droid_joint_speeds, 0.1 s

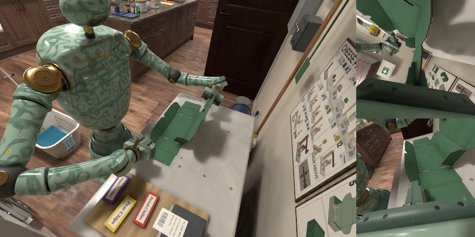R joints 57 60 -70 112 136 -50 121, 417 -114 45, -1 89 -46, 100 2 0, 0. L joints 55 22 -14 60 141 -117 -24, 588 163 109, -4 -96 -26, 97 3 -26, 2. Torso joints 283. Base. Camera 696 -494 656, -26 67 -70, 90 42 7

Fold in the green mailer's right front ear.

[-0.11, -0.08, -0.18, 0.26, -0.51, 0.41, 0.15, 1.00, 0.01, -0.01, 0.00, -0.04, 0.00, -0.01, -0.01, 1.00, 0.000, 0.000, 0.000, 0.00]
